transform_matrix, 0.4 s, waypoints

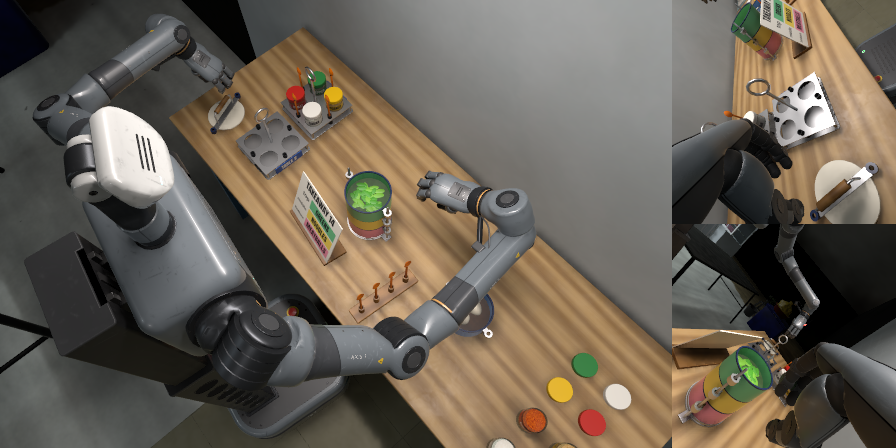R 563 -79 263, 4 39 -92, -43 84 33, 27, tips 16 25 124, 25 68 124, 6 68 124, -14 68 121. L 311 618 183, 8 32 -94, -50 83 24, 36, tips 17 -21 123, 26 -73 125, 6 -73 124, -15 -73 121. Camera 169 -434 1297, 16 38 -91, 84 -54 -8
right matrix: -0.900 -0.434 0.045 0.563 -0.384 0.837 0.391 -0.079 -0.207 0.335 -0.919 0.263; gripper: 0.027; thumb: 0.016 0.025 0.124; index: 0.025 0.068 0.124; middle: 0.006 0.068 0.124; ring: -0.014 0.068 0.121
left matrix: -0.860 -0.503 0.084 0.311 -0.455 0.832 0.318 0.618 -0.230 0.236 -0.944 0.183; gripper: 0.036; thumb: 0.017 -0.021 0.123; index: 0.026 -0.073 0.125; middle: 0.006 -0.073 0.124; ring: -0.015 -0.073 0.121

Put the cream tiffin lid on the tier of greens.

right matrix: -0.900 -0.434 0.044 0.565 -0.384 0.837 0.391 -0.079 -0.207 0.335 -0.919 0.262; thumb: 0.016 0.024 0.123; index: 0.025 0.069 0.124; middle: 0.006 0.067 0.124
left matrix: -0.851 -0.520 0.075 0.301 -0.469 0.816 0.339 0.637 -0.238 0.253 -0.938 0.097; index: 0.025 -0.073 0.125; ring: -0.015 -0.074 0.121
